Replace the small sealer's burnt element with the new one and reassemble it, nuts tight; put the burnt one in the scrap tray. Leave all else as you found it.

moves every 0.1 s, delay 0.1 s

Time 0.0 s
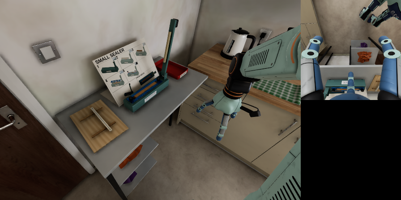C545 R566617338500600500404500471142t500418647i571541647m429541647e544511267

hold
B501499501
B504496504
B509491507
B513487510
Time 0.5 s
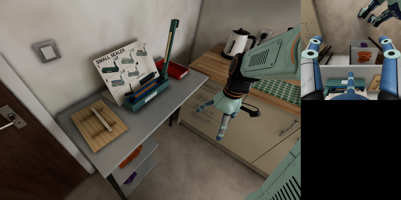C545 R566617339500600500404500471142t500418647i571541647m429541647e544511267

B518483514
B521479517
B525476520
B528473522
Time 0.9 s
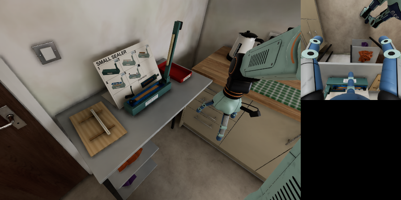C545 R566617339500600500404500471142t500418647i571541647m429541647e544511266

B531471524
B533469527
B535467528
B536465529
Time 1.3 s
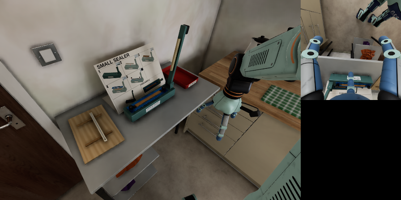C545 R566617338500600500404500471142t500418647i571541647m429541647e543511265

B538464530
B538464530
B538464531
B538465530
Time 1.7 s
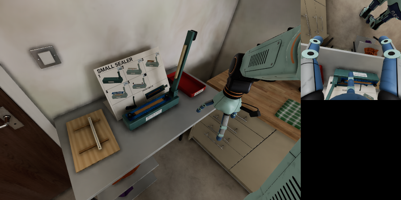C545 R566617338500600500404500471142t500418647i571541647m429541647e544511267

B537466529
B535467528
B532469526
B530471524
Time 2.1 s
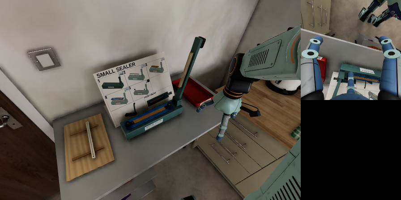C545 R566617338500600500404500471142t500418647i571541647m429541647e544511266

B527475522
B523478519
B520480516
B516484513
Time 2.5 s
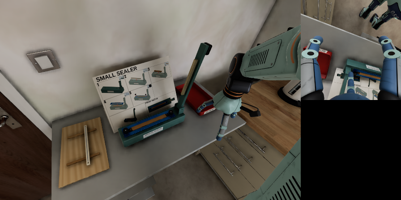C545 R566617338500600500404500471142t500418647i571541647m429541647e544511265

B512488510
B508492507
hold
hold
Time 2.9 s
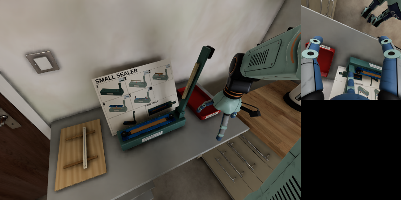C545 R566617338500600500404500471142t500418647i571541647m429541647e544511266

hold
hold
hold
R493501500500507500500t500503500i497498500m503498500
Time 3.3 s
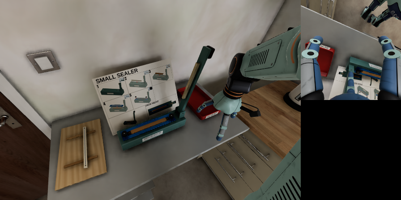C545 R566617338500600500404500471142t500418647i571541647m429541647e544511267

R484501499500515500500t500512500i490494500m510494500
R476501499500523500500i490494500m510494500
R470502500500530500500t500510499i491495499m509495499
R467503500500533500500t500506500i491495500m509495500
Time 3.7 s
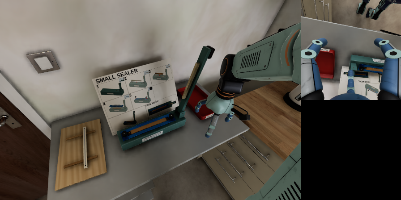C545 R558618338500600500400500498124t500430647i561535647m439535647e544510266

R467502500500533501500t500505500i490495500m510495500
R466502500500534501500t500505500i490494500m510494500
R467502499500533501500t500507500i490494500m510494500
R466503499500534501500t500508500i490494500m510494500
